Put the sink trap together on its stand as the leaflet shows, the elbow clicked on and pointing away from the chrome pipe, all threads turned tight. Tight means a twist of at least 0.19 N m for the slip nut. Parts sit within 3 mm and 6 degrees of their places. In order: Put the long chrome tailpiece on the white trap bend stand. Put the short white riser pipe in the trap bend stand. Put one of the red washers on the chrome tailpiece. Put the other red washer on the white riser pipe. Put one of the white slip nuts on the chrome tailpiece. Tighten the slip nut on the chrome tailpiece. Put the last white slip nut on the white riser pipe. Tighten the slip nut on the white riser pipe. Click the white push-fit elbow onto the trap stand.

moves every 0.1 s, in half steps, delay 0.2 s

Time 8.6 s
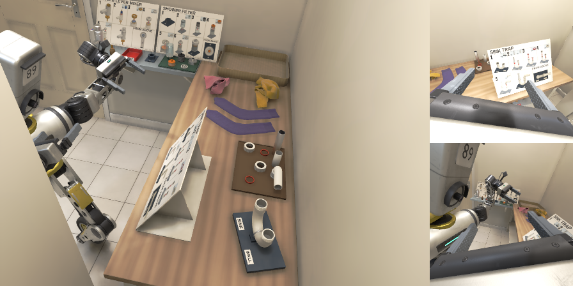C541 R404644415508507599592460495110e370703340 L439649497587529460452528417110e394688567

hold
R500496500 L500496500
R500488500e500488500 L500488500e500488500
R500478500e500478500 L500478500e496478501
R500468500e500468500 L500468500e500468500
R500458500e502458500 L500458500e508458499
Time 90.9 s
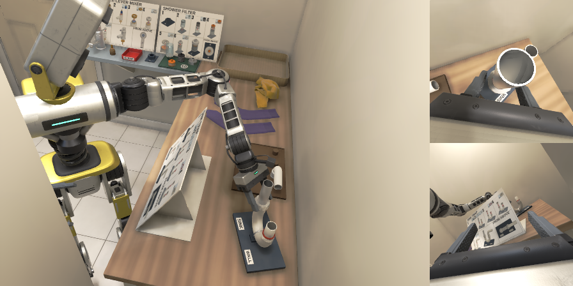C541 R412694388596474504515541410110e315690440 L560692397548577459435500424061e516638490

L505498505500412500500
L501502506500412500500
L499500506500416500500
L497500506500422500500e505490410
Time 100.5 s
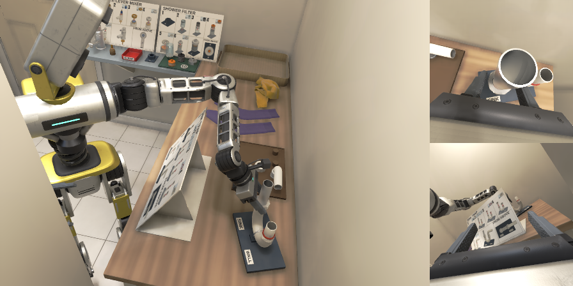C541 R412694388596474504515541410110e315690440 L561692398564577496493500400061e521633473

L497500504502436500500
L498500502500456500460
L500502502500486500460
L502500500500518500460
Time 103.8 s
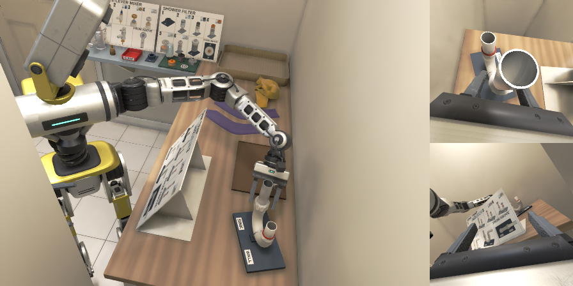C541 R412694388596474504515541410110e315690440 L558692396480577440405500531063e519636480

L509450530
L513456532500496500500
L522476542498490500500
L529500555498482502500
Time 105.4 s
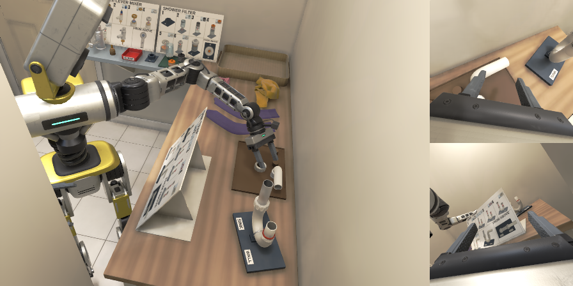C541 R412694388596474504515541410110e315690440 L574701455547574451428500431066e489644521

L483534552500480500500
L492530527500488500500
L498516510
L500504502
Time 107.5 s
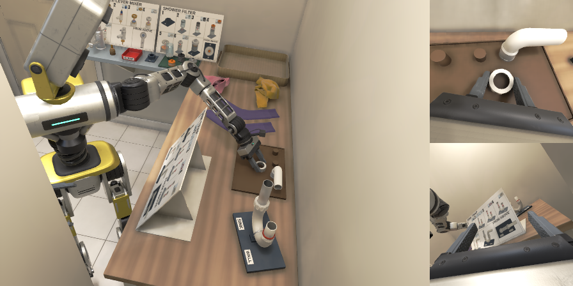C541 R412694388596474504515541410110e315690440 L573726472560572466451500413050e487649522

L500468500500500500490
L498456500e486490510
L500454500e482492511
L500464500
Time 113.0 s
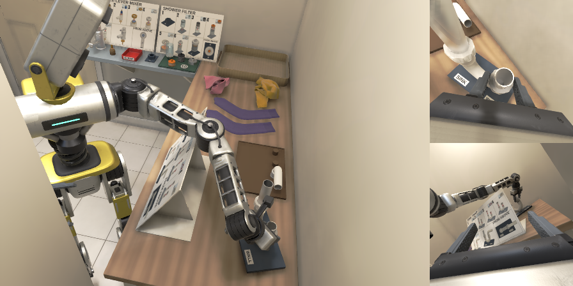C541 R412694388596474504515541410110e315690440 L565697376556573540558500419050e512643421

L503500496500570500500
L501500496500576500500
L501498496500574500500e522484591
L499498496500558500500
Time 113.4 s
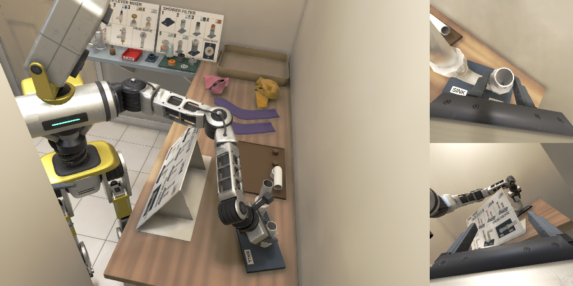C541 R412694388596474504515541410110e315690440 L565697375567573516523500403050e519640436

L498498498502538502513
L498500500503514517500
L500502502506494535500
L500506502507482554500
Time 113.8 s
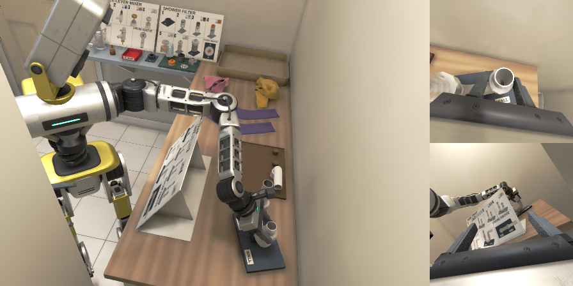C541 R412694388596474504515541410110e315690440 L565697374567573486479500402063e522638452

L496506501508476564500
L494504499504476561500
L492502499502476551500
L494500501501476545500
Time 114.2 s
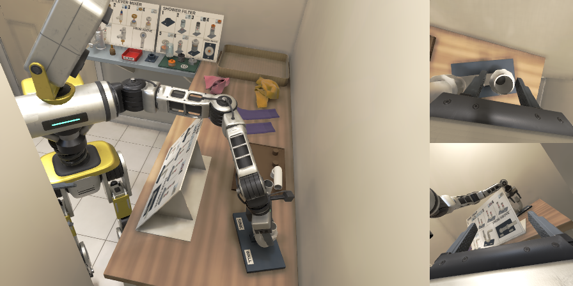C541 R412694388596474504515541410110e315690440 L564698375537593496489500401063e521637445

L496502501497460534500
L498502500497436518500
L500500500499424506500
L500500502500422502500
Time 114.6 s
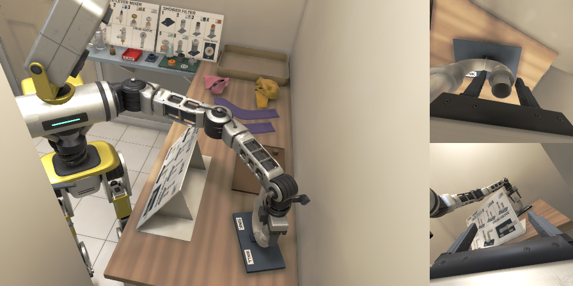C541 R412694387596474504515541410110e315690440 L563699375501600500519500402063e516639430

L502500502500436500500
L502500500500454500460
L500500500500484498460
L500500500500516498460
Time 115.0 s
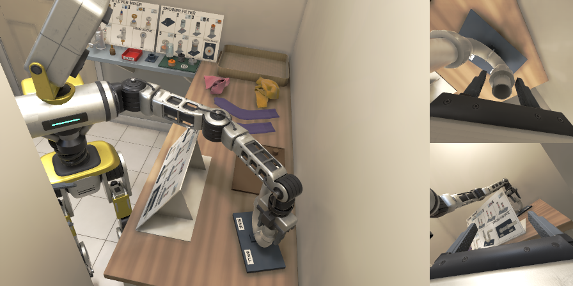C541 R412694388596474504515541410110e315690440 L563698375500600500563500422063e516640430

L500500500500546500490
L500500500500572500490
L500500500500590500490
L500500500500600500500
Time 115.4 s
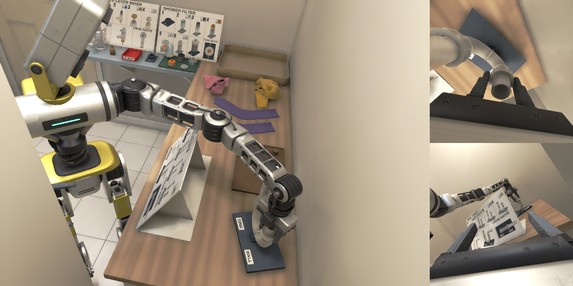C541 R412694388596474504515541410110e315690440 L563698375500600500557500418049e516640430

L500500500500604500500
L500500500500606500500
L500500500500608500500
L500500500500608500500
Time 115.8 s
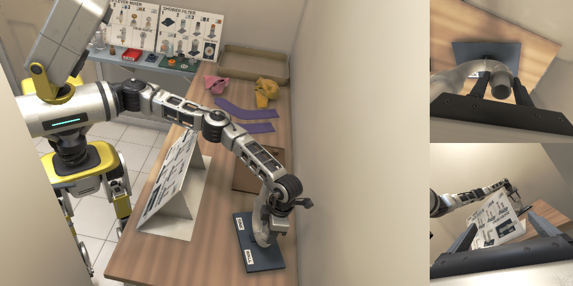C541 R412694388596474504515541410110e315690440 L563698375500600500487500401049e516640429

L500500500500608500500
L500500500498606500500
L500500500498606500500
L500500500500608500500
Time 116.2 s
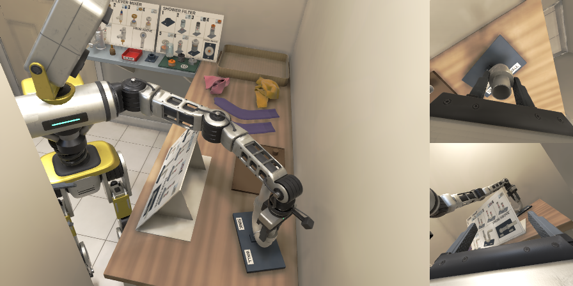C541 R412694388596474504515541410110e315690440 L563699375500600500418500443049e516640429

L498500500500608500500
L498500500500606500500
L498500500500606500500
L498500500500608500500
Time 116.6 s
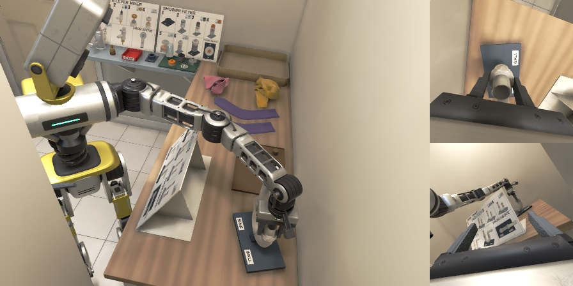C541 R412694388596474504515541410110e315690440 L563699375500600500402500521049e516640430

L498500500500602500500
L498500500500592500500
L498500500500574500500
L498500500500554500500
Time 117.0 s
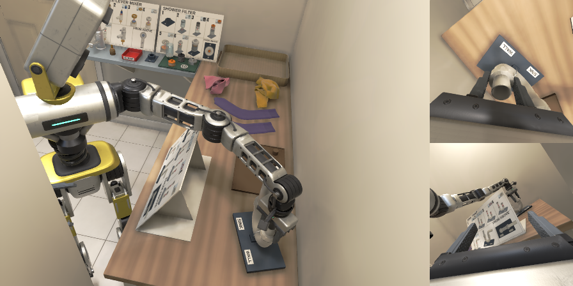C541 R412694388596474504515541410110e315690440 L563699375500600500454500589049e516640430

L498500500500532500500
hold
hold
L498500500500498500512
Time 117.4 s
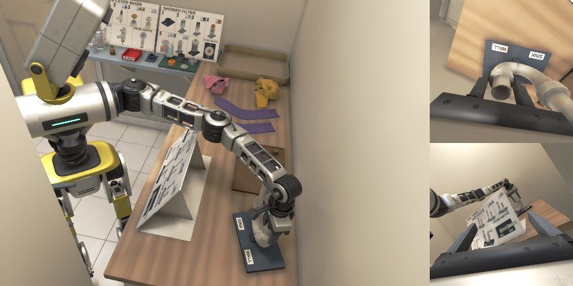C541 R412694388596474504515541410110e315690440 L563699375500600500487500599049e516640430

L498500500500484500500
L500500500500466500500
L502500500500442500500
L500500500500422500500
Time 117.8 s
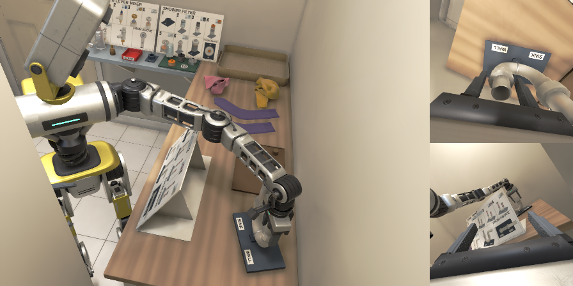C541 R412694388596474504515541410110e315690440 L563699375500600500483500599061e516640430

L500500500500406500500
L500500500500398500500
L500500500500394500500
L500500500500394500500
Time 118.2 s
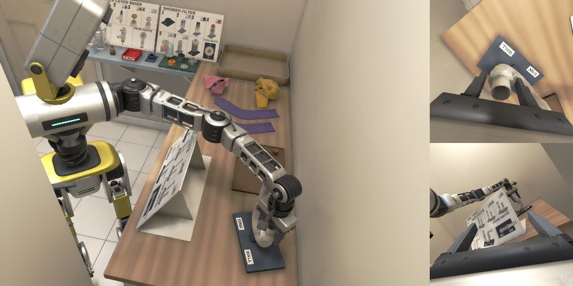C541 R412694388596474504515541410110e315690440 L563699375500600500433500574061e516641429

L500500500500394500500e500492502
L500500500500392500500
L500498500498392500500
L500500500500394500500
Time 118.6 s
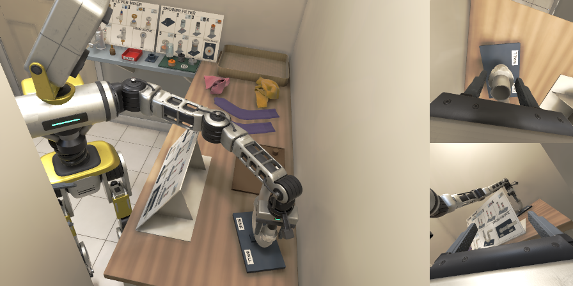C541 R412694388596474504515541410110e315690440 L563699375500600500400500502061e516640429

L500500502500394500500
L498500500500394500500
L500500500500392500500
L500500500500392500500
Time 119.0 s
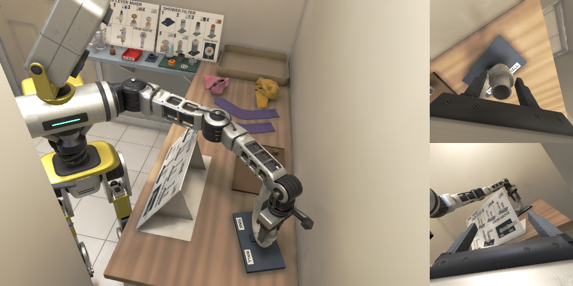C541 R412694388596474504515541410110e315690440 L563699375500600500430500428061e516640430

L500500500500394500500
L500500500500396500500
L500500500500402500500
L500500500500414500500
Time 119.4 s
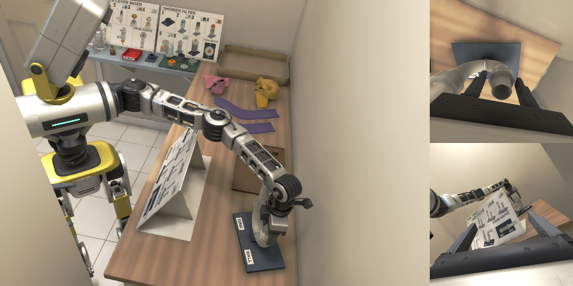C541 R412694388596474504515541410110e315690440 L563699375500600500515500401061e516640430

L500500500500434500500
L500500500500458500460
L500500500500494500460
L500502500502528502460
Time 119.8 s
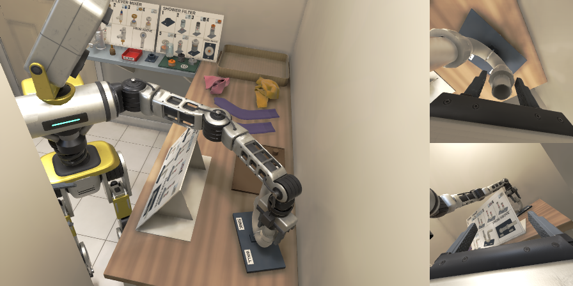C541 R412694388596474504515541410110e315690440 L563699375500600500564500424061e516640430

L500502500500556500490
L500502502500578500490
L500502502502594500490
L500502500500604500500
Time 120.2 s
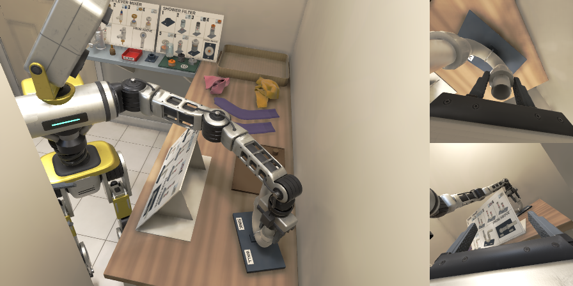C541 R412694388596474504515541410110e315690440 L563699375500600500545500411050e516640430

L500502500500606500500
L500502500500606500500
L500502500500608500500
L500502500500608500500
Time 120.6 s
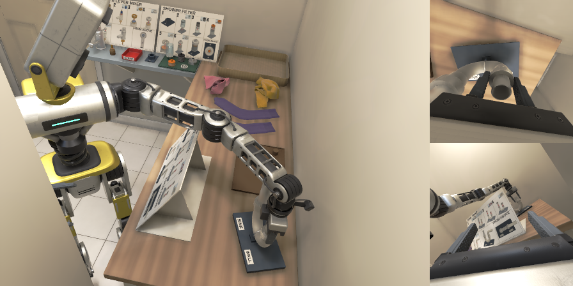C541 R412694388596474504515541410110e315690440 L563699375500600500478500402050e516640430

L500502500500606500500
L500502500500606500500
L500502500500608500500
L500502500500608500500
